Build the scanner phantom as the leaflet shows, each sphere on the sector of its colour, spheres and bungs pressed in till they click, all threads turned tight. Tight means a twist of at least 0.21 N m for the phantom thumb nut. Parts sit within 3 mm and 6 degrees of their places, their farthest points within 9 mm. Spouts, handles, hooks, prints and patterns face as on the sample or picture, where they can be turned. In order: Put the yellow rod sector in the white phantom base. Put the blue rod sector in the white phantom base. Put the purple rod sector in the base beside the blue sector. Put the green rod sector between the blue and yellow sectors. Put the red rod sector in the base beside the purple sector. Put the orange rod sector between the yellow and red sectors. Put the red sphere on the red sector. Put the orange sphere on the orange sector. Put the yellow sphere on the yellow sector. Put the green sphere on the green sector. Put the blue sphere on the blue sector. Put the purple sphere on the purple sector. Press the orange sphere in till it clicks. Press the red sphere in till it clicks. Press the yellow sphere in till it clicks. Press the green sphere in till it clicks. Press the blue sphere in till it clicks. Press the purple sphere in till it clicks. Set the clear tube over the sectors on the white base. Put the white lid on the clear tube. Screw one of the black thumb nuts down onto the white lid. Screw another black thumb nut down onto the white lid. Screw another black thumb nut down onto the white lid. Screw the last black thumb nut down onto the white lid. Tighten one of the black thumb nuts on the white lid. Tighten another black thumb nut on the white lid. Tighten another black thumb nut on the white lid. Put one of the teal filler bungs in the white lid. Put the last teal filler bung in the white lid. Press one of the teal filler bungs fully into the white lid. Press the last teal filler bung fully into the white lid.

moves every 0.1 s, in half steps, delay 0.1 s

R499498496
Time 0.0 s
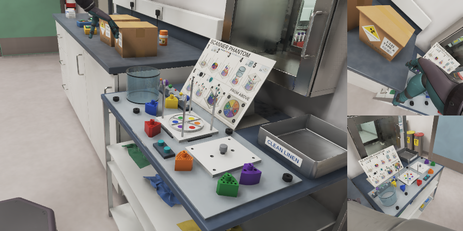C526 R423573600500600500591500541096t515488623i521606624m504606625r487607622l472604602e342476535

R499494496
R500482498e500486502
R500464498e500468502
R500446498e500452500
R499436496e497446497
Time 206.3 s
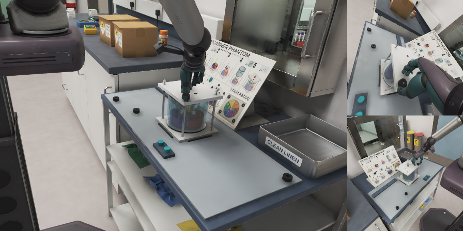C526 R516590474499600505506495600041t514517625i523572625m506572625r490540566l479539560e485480388

R480498529t502509499
R493498534t501510499
R505498534t500511499
R518498527
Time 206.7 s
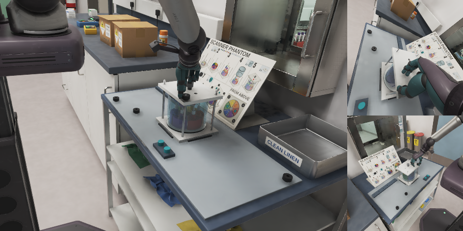C526 R514590479499600505506495600035t518522624i523572625m506572625r490540566l479539560e487479392

R526500517t497506499
R529500502t495502499
R529500492t496498500
R522498481t497495500
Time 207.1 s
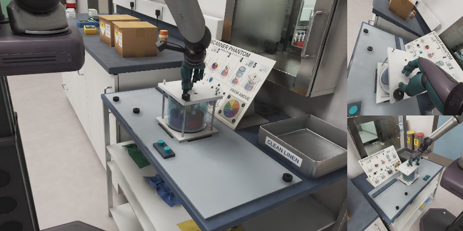C526 R519589481499600505506495600026t516531623i523572625m506571625r490540566l479539560e489481394

R514500472t496492501m500501500
R501500467t497490501
R491500467t499488502
R477500472t501485503
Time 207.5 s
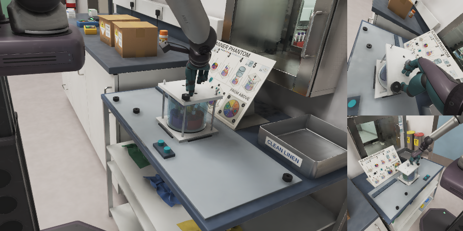C526 R521589477499600505506495600028t510529622i523572625m506572625r490540566l479539560e487481390

R469502478t504486503
R470506478t507490502
R481510478t509495501
R492508481t504502500
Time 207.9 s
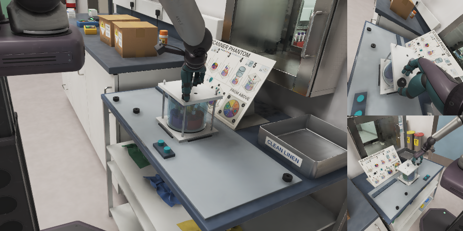C526 R517590472499600506506495600043t515515625i523572625m506572625r490540566l479539560e484481387

Rt500506499
Rt499506499
R498500500
hold
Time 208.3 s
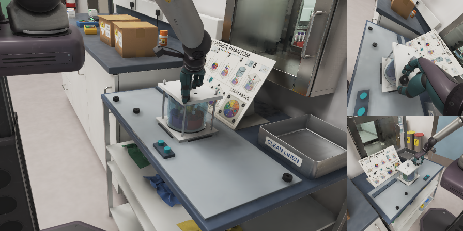C526 R517591471499600505506495600037t515520624i523572625m506572625r490540566l479539560e483482386

R498496500t500501500
R498476500
R497454503500498500500
R487432513500492500500
R470430529500488500500
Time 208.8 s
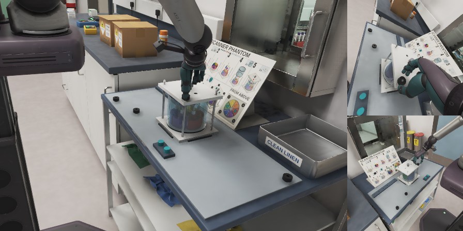C526 R517584472499600505504495600037t515521624i523572625m506572625r490540566l479539560e481477386

R447458555500484500500
R427496578500484500500
R416522591500482500500
R412532593500484500500
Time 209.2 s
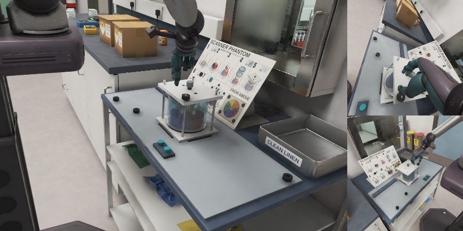C526 R505581484499600505495495600037t515521624i523572625m506572625r490540566l479539560e484473394

R410532594500484500500
R410532594500484500500
R410532594502484500500
R412538593502482500500
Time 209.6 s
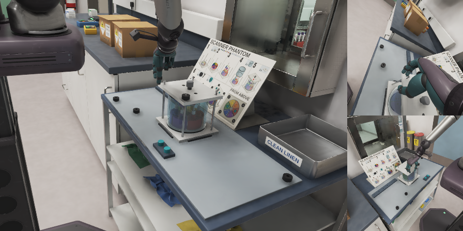C526 R490587501498600505484495599037t515521624i523572625m506572625r490540566l479539560e494474410

R417550588500482500500
R424566581500482500500
R437586565500482500500
R450602550502482500500
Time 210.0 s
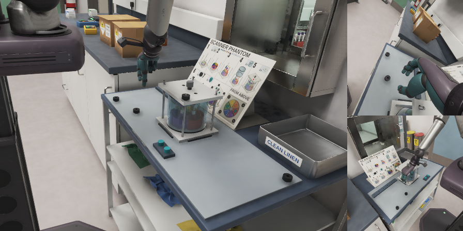C526 R476599516497600505473495596037t515521624i523572625m506572625r490540566l479539560e503482432

R468610530502482500500
R481606515502484498500
R493586504500488498500
R496562501500492500500
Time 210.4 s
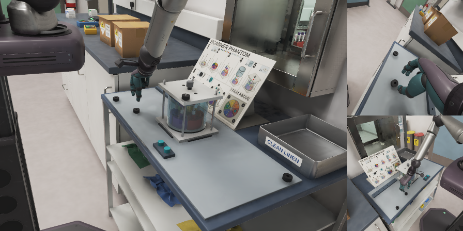C526 R472617520497600505464495593037t515521624i523572625m506572625r490540566l479539560e508500440

R498534498
R500514498
hold
hold
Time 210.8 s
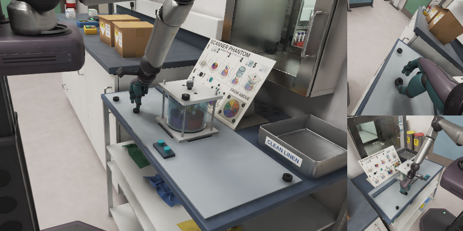C526 R471622520497600505462494592037t515521624i523572625m506572625r490540566l479539560e508505440

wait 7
R499500496
hold
hold
hold
R498514498
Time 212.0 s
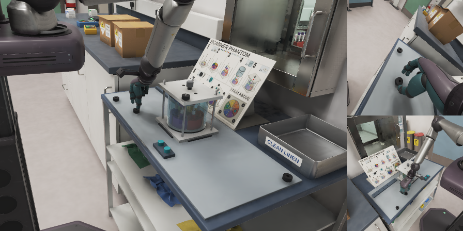C526 R472622520497600505462494592037t515521624i523572625m506572625r490540566l479539560e508505440

R498530498
R500538498
R500534498
R500522498
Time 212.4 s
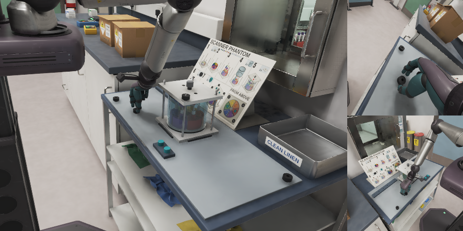C526 R472628520496600505462494592037t515521624i523572625m506572625r490540566l479539560e509511440

hold
R498502498
hold
hold
Rt500505500i500495500m500495500
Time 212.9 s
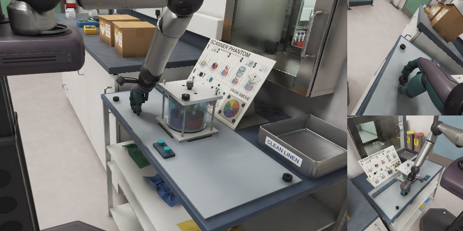C526 R472629520497600505462494592037t515521624i523572625m506572625r490540566l479539560e509512440

hold
Rt500505500i500495500m500495500
Rt500504500i500495500m500495500
Rt500504500i500495500m500495500
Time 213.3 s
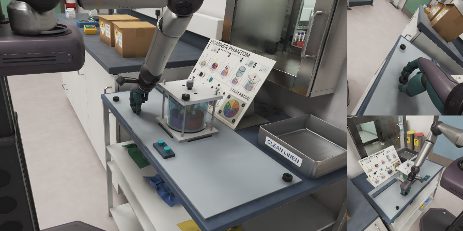C526 R471629520497600505462494592024t515527624i523566626m506566625r490540566l479539560e509512440

Rt500504500i500494500m500495500
Rt500501500i500499500m500499500
Rt500507498i500497499m500498499r500500499l500500499
Rt501513497i499495498m500496498r500500497l501500497
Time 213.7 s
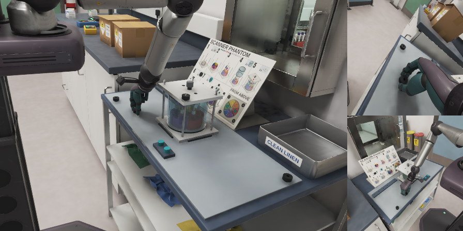C526 R471629520497600505462494592022t515527625i524563626m506564626r490540566l479539560e509512440

Rt501515496i499493498m499493497
R500488498r500500497l501501497
R500466498t501515496i499492498m500492497r500500497l501500497
R500436498r500500497l500500498
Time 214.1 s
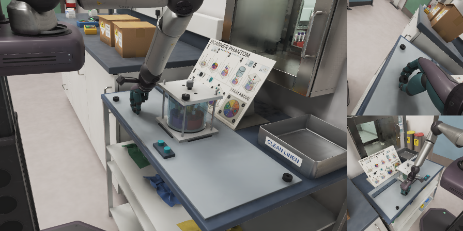C526 R472627520497600505462494592020t515529624i524563626m506564625r490540562l479539556e509510440

R498410498r500500497l500500498
R506392499
R520384500r500501497l500501498
R547390498
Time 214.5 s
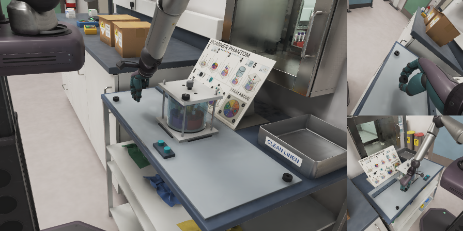C526 R473609520497600505462494592020t515529624i524562626m507564625r491540559l479540553e506493437

R575406498
R598422497r499501499l500501499
R608432498e486478456
R612436497e489484468
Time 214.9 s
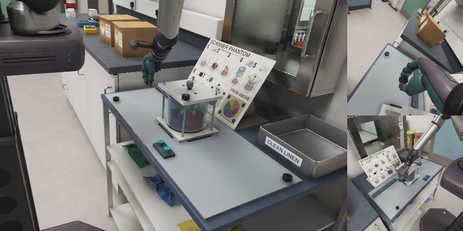C526 R489594520497600505462495592020t515529624i524562626m507564625r490541557l478541552e503485428

R612438497t502515496r500501499l500501499e493490477
R612440497498500500500e496498482
R614440497e500504492
R610442498e502506502
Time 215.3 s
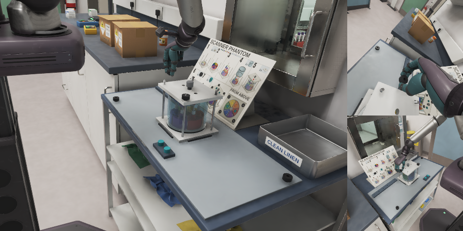C526 R509583520496600504462495592020t515528624i524562626m507564625r490542556l478542551e502484424

R602446500e504506507
R580466499e507512513
R553496498500500500500e509520514
R526514498
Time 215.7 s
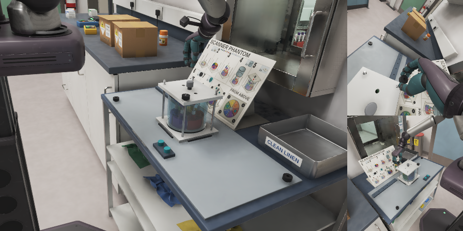C526 R525577520496600504462495592020t515528624i524562626m507564625r490542556l478542551e503485425

R510516498
hold
hold
hold
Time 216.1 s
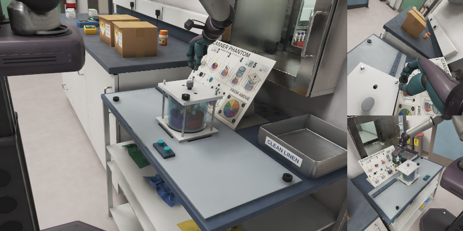C526 R526579520496600504462495593020t516528624i524562626m507564625r490542556l478542551e504487426

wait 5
R496512501498500502500
R496524501
R496532501
R498530498498500500500
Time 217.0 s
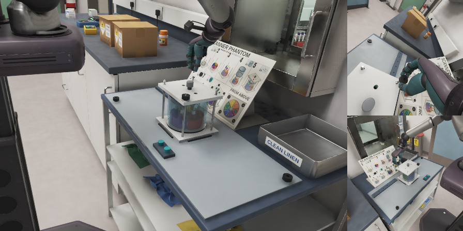C526 R526582520495600503462495593020t516528624i524562626m507564625r490542556l478542551e505489427

R498526498
R498520498
R498512498
hold
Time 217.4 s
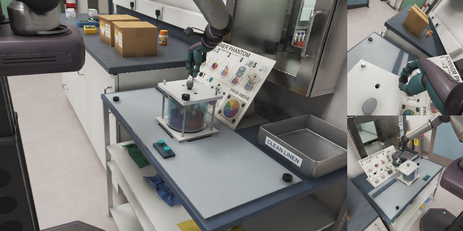C526 R526586520495600502462496593020t516528624i524562626m507563625r490542556l478542551e505492428

hold
hold
R498502498500522500500
R498508498500544500500
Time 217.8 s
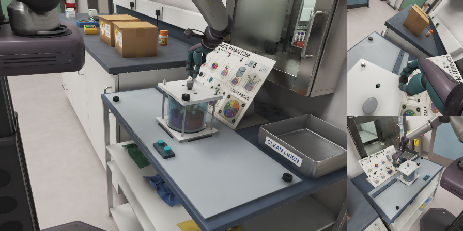C526 R526587520495600502463496593020t516528624i524562626m507563625r490542556l478542551e505491428

R498512498500562500500
R496514499502570500500
R496510499502572498500
R496506499500568498500t503516496r500501499
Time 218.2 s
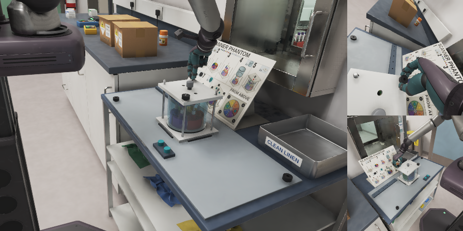C526 R526589520496600504500496600020t515528624i524562626m507563625r490542556l478542551e502483428

R496502499500548500500
hold
hold
hold
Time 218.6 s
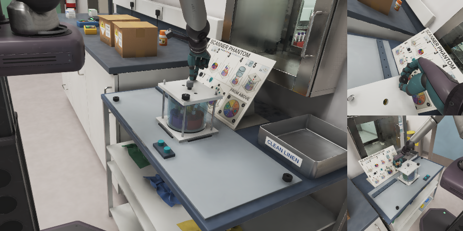C526 R526590520497600505526496596019t515529625i524562626m507564625r490543556l478542551e500476432

hold
R498500500t502508498i499496499m499496499
R498498502t501500500i500499500m500499500
R500496510501500496500t500498500i500502500m500502500
R502496518501500494500t500496500i500504500m501504500
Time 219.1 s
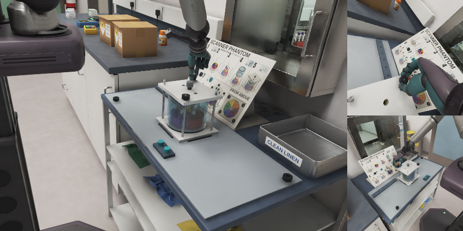C526 R526590521498600505526496596023t515526625i524562626m507564625r490543556l478542551e500476433

R493496524501498494500t500494500i500511500m500509500r500499502l500499501
R485496524501496496500t501496499i500509500m500507500r500498506l501497503
R483498526502494498500t502500499r500499504l500499504
R490498527500494500500t502504499i500501500r500499503l500499503
